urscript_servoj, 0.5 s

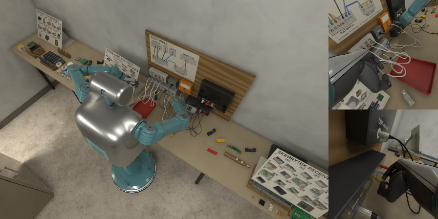R joints 65 21 -96 61 21 -90 157, 596 -304 47, 47 -19 -86, -2 -98 21, 0, tips 16 36 106, 19 56 108, 7 45 63. L joints 64 71 -76 123 73 -44 27, 407 207 183, -14 -22 -96, -86 51 1, 10, tips 17 -29 107, 18 -65 108, 6 -43 74. Torso joints 366. Base. Camera -265 -565 1418, 44 30 -84, 57 -82 1
servoj([1.1397, 0.3647, -1.6706, 1.0648, 0.3639, -1.5669, 2.7410]) # right
rq_move(255) # right
set_thumb([0.016, 0.036, 0.106]) # right
set_index([0.019, 0.056, 0.108]) # right
set_middle([0.007, 0.045, 0.063]) # right
servoj([1.1240, 1.2388, -1.3218, 2.1503, 1.2658, -0.7658, 0.4687]) # left
rq_move(228) # left
set_thumb([0.017, -0.029, 0.107]) # left
set_index([0.018, -0.065, 0.108]) # left
set_middle([0.006, -0.043, 0.074]) # left
set_torso([0.366])
set_base([0.000, 0.000, 0.0000])

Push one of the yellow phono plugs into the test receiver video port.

servoj([1.1399, 0.3614, -1.6710, 1.0603, 0.3634, -1.5670, 2.7389]) # right
set_thumb([0.020, 0.045, 0.102]) # right
set_index([0.021, 0.044, 0.101]) # right
set_middle([0.007, 0.045, 0.062]) # right
servoj([1.1237, 1.2389, -1.3220, 2.1479, 1.2685, -0.7645, 0.4653]) # left
set_thumb([0.017, -0.028, 0.107]) # left
set_index([0.017, -0.066, 0.108]) # left
set_base([0.000, 0.000, -0.0001])
